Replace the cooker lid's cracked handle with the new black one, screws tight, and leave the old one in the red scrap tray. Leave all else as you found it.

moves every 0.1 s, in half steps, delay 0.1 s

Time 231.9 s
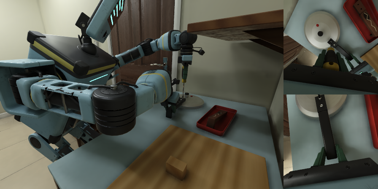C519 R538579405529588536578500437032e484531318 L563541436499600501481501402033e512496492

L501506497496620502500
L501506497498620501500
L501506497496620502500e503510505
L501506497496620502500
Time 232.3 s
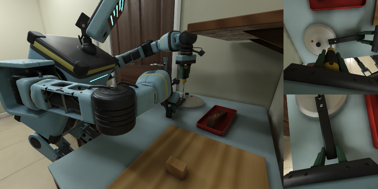C519 R538579405529588536578500437032e484531318 L563541436500600503407501463033e513499492

L500506496496620502500
L500506496496620502500e504516507
L501506497496620502500
L499506498497620504500e503512505
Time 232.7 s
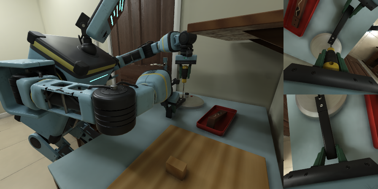C519 R538579405529588536578500437032e484531318 L563541436501600502412500548033e514501493

L498506496497620504500
L498506496499620503500e502510504
L498504496497612504500
L499496498497570504500
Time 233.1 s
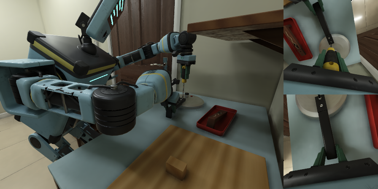C519 R538579405529588536578500437032e484531318 L563541436502600502482499598033e514503493

L499488498496518502500
L499488498498456501500
L500494500498408501500e496486497
L500498500500388500500
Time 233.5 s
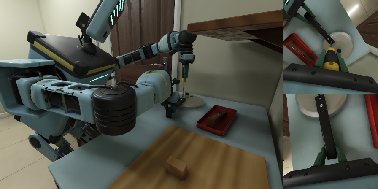C519 R538579405529588536578500437032e484531318 L563539436501600500497500600033e514503493

L500498500500384500500
L500500500502382499500e496490497
L499500503502382499500
L500498500500384500500e495486498
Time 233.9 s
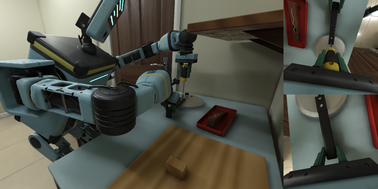C519 R538579405529588536578500437032e484531318 L563539436501600501422500562033e514501492

L500500500500384500500
L500500500500382500500
L500500500499382498500e496490502
L501500502499382498500
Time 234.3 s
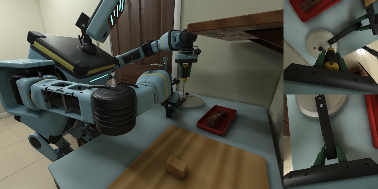C519 R538579405529588536578500437032e484531318 L563539436500600501402500479033e513499492

L498498501500382500500
L498500501500382500500e496488497
L500500500500384500500
L500498500500384500500e493484499
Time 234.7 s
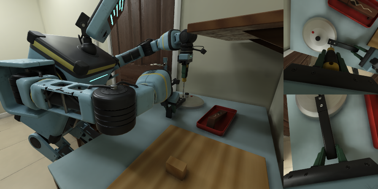C519 R538579405529588536578500437032e484531318 L563539436500600501454500411033e512496492

L500500500500382500500
L500498500499382498500
L500500500499382498500e494486501
L500500500500382500500
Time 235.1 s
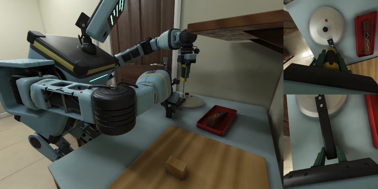C519 R538579405529588536578500437032e484531318 L563539436500600500540500408033e511494492

L500500500500384500500e493482495
L500500500500384500500
L500500500499390498500
L500508500500432500500
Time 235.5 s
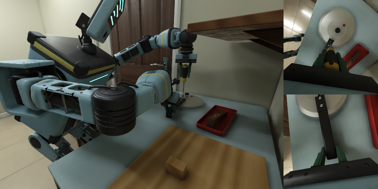C519 R538579405529588536578500437032e484531318 L563539436500600499596500472033e510490491

L500514500500476500500e499496498
L500512500
hold
hold
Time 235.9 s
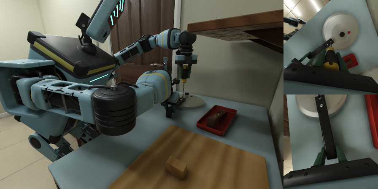C519 R538579405529588536578500437032e484531318 L563541436501600499600499503033e509489491

L502508499501550502500
L502510499501598502500
L500510500498616501500e508518507
L501510502498620501500e507514505
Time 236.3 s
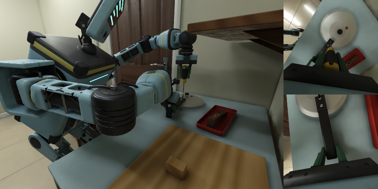C519 R538579405529588536578500437032e484531318 L563541436500600500595500468033e510491491

L502510499498620501500e506516504
L502510499498620501500e509522504
L502510499498620501500e507520505
L502510499498620501500e507520505
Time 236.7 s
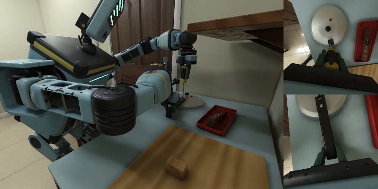C519 R538579405529588536578500437032e484531318 L563541436499600501536501407033e511494492

L501510497498620501500e505518506
L503510496496620502500e504518507
L504510498496620502500e504516507
L501510497496620502500e504514507
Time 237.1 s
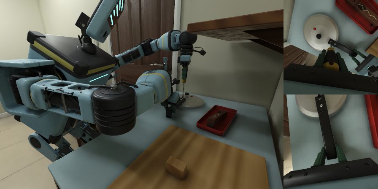C519 R538579405529588536578500437032e484531318 L563541436499600502450502413033e513497492

L501510497496620502500
L501508497496620502500
L501508497496618502500e505516506
L501508497496618502500e504514507
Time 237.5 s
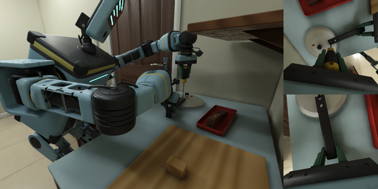C519 R538579405529588536578500437032e484531318 L563541436501600503401501484033e513499492

L501508497496620502500e504514507
L501508497497620504500e503514505
L501508497497620504500e503514505
L500508496497620504500e503516505
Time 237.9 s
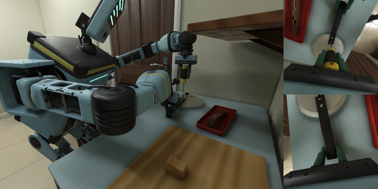C519 R538579405529588536578500437032e484531318 L563541436501600502425500566033e514501493

L499508498496620502500e504512507
L499508498496610502500
L499508498496554502500
L501506497498498501500
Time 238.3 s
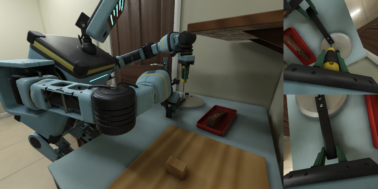C519 R538579405529588536578500437032e484531318 L563541436502600501500499600033e514503493

L501498497498484501500
L499488498498486501500
L499486498498452501500
L500492500497410499500e497490499
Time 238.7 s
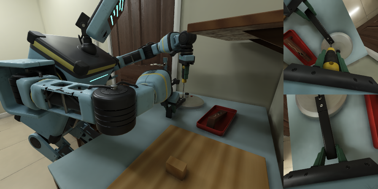C519 R538579405529588536578500437032e484531318 L563540436502600501496499600033e514503493

L500500500500390500500e494488501
L500500500500386500500
L500500500500386500500e496488497
L500498500500386500500
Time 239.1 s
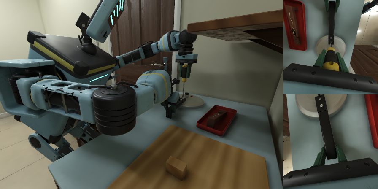C519 R538579405529588536578500437032e484531318 L563539436501600501428500570033e514501492

L501498502500386500500
L499500503500388500500e497490499
L498500501500388500500
L500498500499386498500
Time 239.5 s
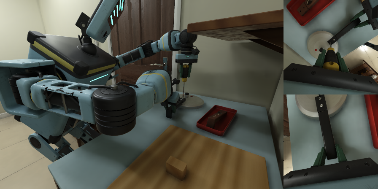C519 R538579405529588536578500437032e484531318 L563539436500600501400500492033e513499492

L500500500500386500500e496488497
L500500500500386500500
L500500500502386499500
L500500500500386500500e496490500
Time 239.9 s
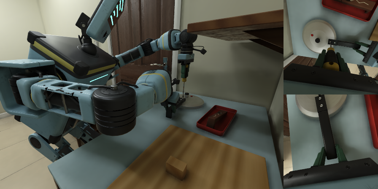C519 R538579405529588536578500437032e484531318 L563539436499600500441500419033e512496492

L500500500500386500500
L500498500499386498500e494484501
L500500500499386498500
L500500500500386500500e493484499
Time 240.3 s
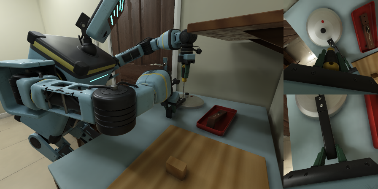C519 R538579405529588536578500437032e484531318 L563539436499600500512500401033e511494492

L500500500500386500500
L502498499500388500500e492484497
L500500500500388500500
L500500500499394498500
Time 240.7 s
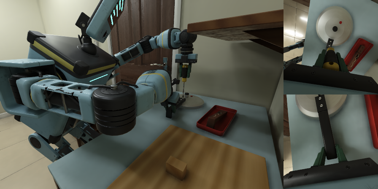C519 R538579405529588536578500437032e484531318 L563539436500600499589500454033e510491491

L500512500502434499500e496494500
L500520500500476500500e498498501
L500514500
hold
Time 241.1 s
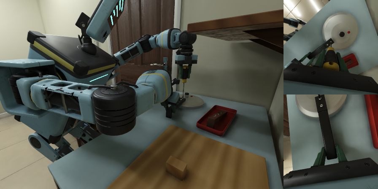C519 R538579405529588536578500437032e484531318 L563541436501600499600499503033e509489491

hold
L500510500500536500500
L500510500500574500500
L502510499499588503500
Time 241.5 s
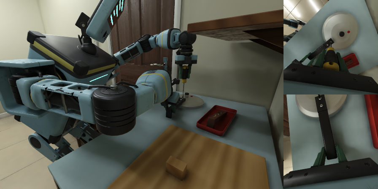C519 R538579405529588536578500437032e484531318 L563541436501600500600499493033e509490491

L503508501499588503500e505514502
L502508499498588501500e504510503
L502508499499588498500e506512504
L502508499500590500500e504514504
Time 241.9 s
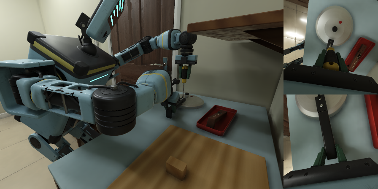C519 R538579405529588536578500437032e484531318 L563541436499600500576500435033e511492492

L502508499498590501500e504514504
L502508499497590499500e505514506
L502508499497586499500e505514506
L502508499497566499500e505512506
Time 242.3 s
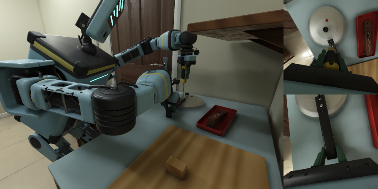C519 R538579405529588536578500437032e484531318 L563541436499600501522501402033e512494492

L501508497497546499500e504510504
L503508496497536499500e502506504
L503508496498534501500
L503508496498532501500
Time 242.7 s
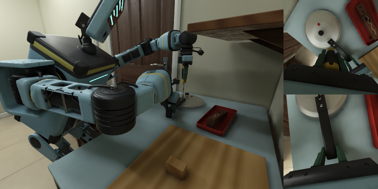C519 R538579405529588536578500437032e484531318 L563541436499600501488501401033e512496492

L501508497497532499500
L501508497497534499500
L502508499496534500500
L502508499496534500500
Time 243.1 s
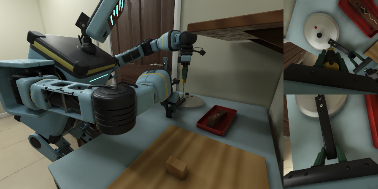C519 R538579405529589536578500437032e484531318 L563541436499600502465502406033e512496492

L501508497497534499500
L503508496498534501500
L503508496498534501500
L501508497497534499500e500502504
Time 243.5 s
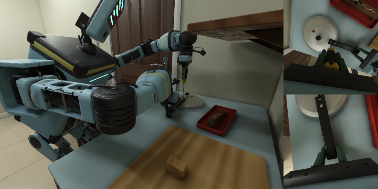C519 R538579405529589536578500437032e484531318 L563541436499600502445501416033e513497492

L501508497497534499500e499504507
L501508497496534502500e502506504
L501508497496534502500e502504504
L501508497498534501500
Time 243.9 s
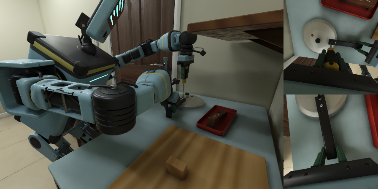C519 R538579405529589536578500437032e484531318 L563541436500600502429501430033e513498492

L501508497498534501500
L501508497496534502500
L501508497496534502500
L501508497498534501500
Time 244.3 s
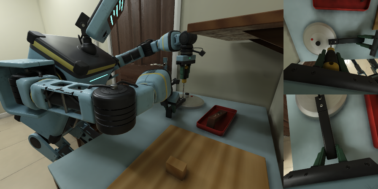C519 R538579405529589536578500437032e484531318 L563541436500600502416501446033e513498492

L501508497497534499500
L501508497496536500500
R500500500500500500500 L502500499500490500500
hold
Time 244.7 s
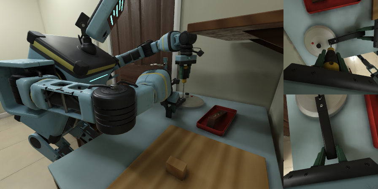C519 R538579405529589536578500437032e484531318 L563541436500600502406501466033e513499492

hold
R500500500
hold
R500500500500500500522
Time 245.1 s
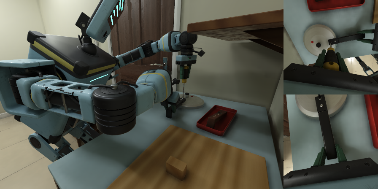C519 R538579405529589536578500437032e484531318 L563541436500600502410501456033e513499492

hold
hold
hold
hold
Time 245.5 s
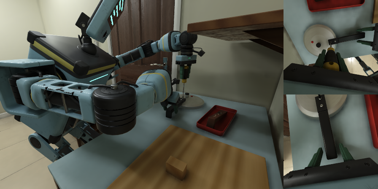C519 R538579405529589536578500437054e484531318 L563541436500600502410501456033e513499492

hold
R498492496 L500490500
R493476490 L500472500
R484456481499496498500 L486460494494508501500
R476438474497490495500 L461464484483522502500e489486528
R472434471493476486500 L440478474473534504500e487500549
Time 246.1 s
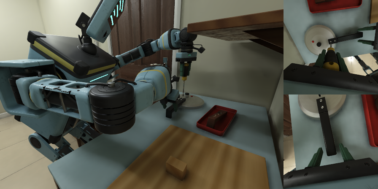C519 R536574403529589536578499438054e483529316 L562536436500600500409500459033e513497492

R468442476486454476500 L425494470465544506500e489516559
R468452480483440470500 L417506468463548507500
R470458481482438469500 L413508465462550508500
R470462481481438467500 L413508465461550506500
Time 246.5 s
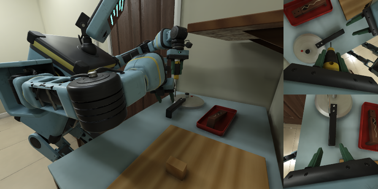C519 R530561397533587538592481465054e478522308 L547534430494597478401491489033e510500504

R470460484481438467500 L413508465461550506500
R470462484479438468500 L412506468462550508500e496540531
R471462483479438466500 L411506469462550508500
R473464482479438466500e476482474 L413504470463548507500
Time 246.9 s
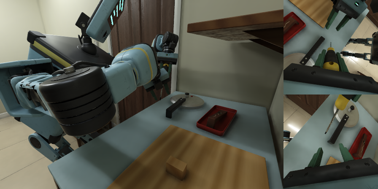C519 R523552393535584541589456513054e473518301 L528535422477587457405490529033e509509513

R472464485478440464500e475480472 L419506473465544506500
R473464487479440463500 L436504479471536505500
R475466490479440463500 L454502485479526504500
R475470495477442462500 L473502491487516502500
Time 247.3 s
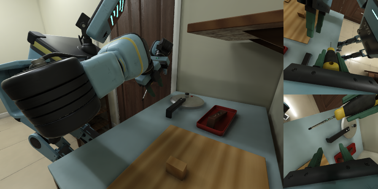C519 R517544390538581545558441557054e468515296 L512536417459574447419498559033e509518515

R474472506474442462500 L489500496
R474476520473444460500
R475478530475444459500e504476512
R475478535473446460500e509478513 L500500500
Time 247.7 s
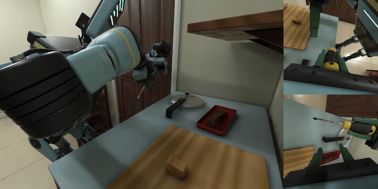C519 R511538391542578547509445583054e466513294 L508537415454571446424500565033e510520515

R472478534473446460500e510480515
R473480536473446460500e511480517
R475482535473446460500e511482517
R476482532477450462500e507482514
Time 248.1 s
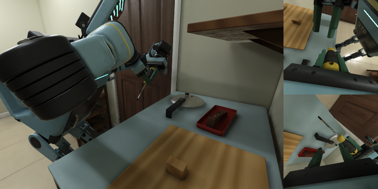C519 R506533399545574550459468585054e468508297 L508537415455571446424500565033e510520515

R479482529479456468500e507484514
R484486521483464475500
R489492514489476483500
R493494508495486489500 L500498500498500501500
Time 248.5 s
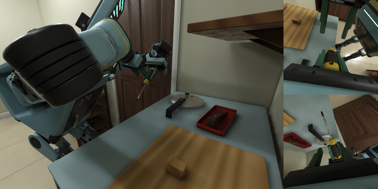C519 R501530405546571553428495569054e469505301 L508537415455571446424500565033e510520515

hold
hold
hold
R508516507
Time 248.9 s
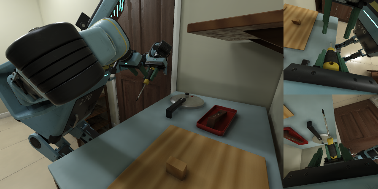C519 R500529406546571554424500565054e470504301 L508537415454570446424500565033e510520515

R517532516498500501500
R522540522
R523542524498500501500
R521536523 L500500500
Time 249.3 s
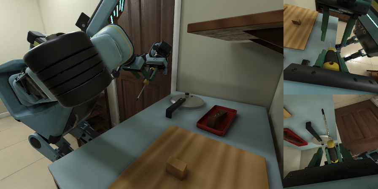C519 R503534409545571553424500565054e473507304 L508537415454570446424500565033e510520515

R516528519
R513522516
R511520513
hold
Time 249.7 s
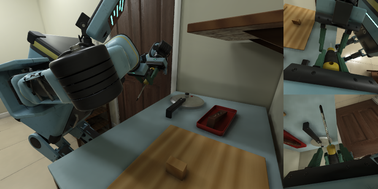C519 R507541413545572553424500565054e477511308 L508537415454570446424500565033e510520515

R501502502
R500500500
hold
R500500500499500503460
R500500500499500503460
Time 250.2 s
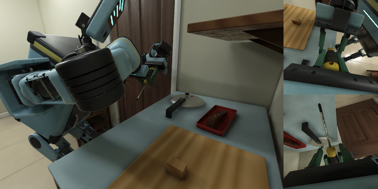C519 R508543414545572553424500565054e478512309 L508537415454570446424500565033e510520515

R500500500500500500460
R500500500499500498461
hold
hold
